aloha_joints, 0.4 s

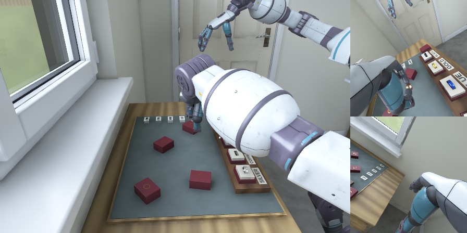R joints 81 99 -22 118 -89 73 -154, 589 -512 264, 0 0 -100, 100 0 0, 119, tips 21 -14 152, 30 130 154, 6 130 155. L joints 115 32 -72 94 101 -67 -29, 750 -53 83, -1 -6 -100, -4 100 -6, 7, tips 24 -38 134, 27 -74 136, 9 -55 79. Torso joints 274. Base. Camera 843 619 452, -4 -90 -44, -100 5 -1
[2.015, 0.552, -1.265, 1.640, 1.757, -1.163, -0.512, 0.06, 0.024, -0.038, 0.134, 0.027, -0.074, 0.136, 0.009, -0.055, 0.079, 1.416, 1.729, -0.384, 2.066, -1.547, 1.277, -2.690, 1.00, 0.021, -0.014, 0.152, 0.030, 0.130, 0.154, 0.006, 0.130, 0.155, 0.274, 0.000, 0.000, 0.000]

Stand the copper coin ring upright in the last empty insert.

[1.976, 0.725, -1.243, 1.819, 1.837, -1.197, -0.480, 0.00, 0.025, -0.049, 0.129, 0.029, -0.064, 0.130, 0.009, -0.055, 0.079, 1.415, 1.727, -0.380, 2.066, -1.549, 1.282, -2.690, 1.00, 0.021, -0.014, 0.152, 0.030, 0.130, 0.154, 0.006, 0.130, 0.155, 0.273, 0.000, 0.000, 0.000]
